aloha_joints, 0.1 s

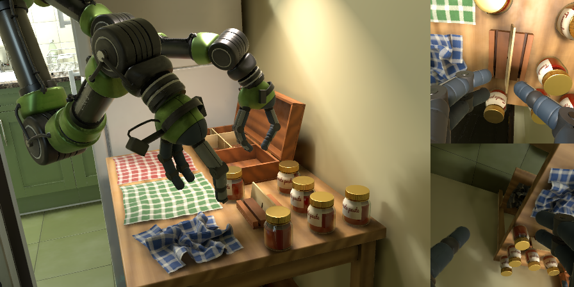R joints 59 15 114 8 -87 -167, 385 -622 244, 23 12 -97, -45 89 0, 72, tips 0 -45 145, 12 44 147, -12 44 147. L joints -46 55 34 -22 -62 -124, 593 -297 175, -10 -14 -98, 99 1 -11, 25, tips 0 22 146, 12 -20 147, -12 -21 147. Torso joints 686. Base. Camera 267 -1223 522, 22 92 -33, 96 -26 -7
[-0.809, 0.961, 0.602, -0.390, -1.085, -2.164, 0.20, 0.000, 0.022, 0.146, 0.012, -0.020, 0.147, -0.012, -0.021, 0.147, 1.025, 0.257, 1.994, 0.148, -1.522, -2.920, 0.57, 0.000, -0.045, 0.145, 0.012, 0.044, 0.147, -0.012, 0.044, 0.147, 0.686, 0.000, 0.000, 0.000]

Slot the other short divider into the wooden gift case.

[-0.809, 0.963, 0.589, -0.392, -1.076, -2.158, 0.19, 0.000, 0.022, 0.146, 0.012, -0.020, 0.147, -0.012, -0.021, 0.146, 1.027, 0.250, 1.991, 0.149, -1.513, -2.922, 0.57, 0.000, -0.045, 0.145, 0.012, 0.045, 0.146, -0.012, 0.045, 0.146, 0.685, 0.000, 0.000, 0.000]
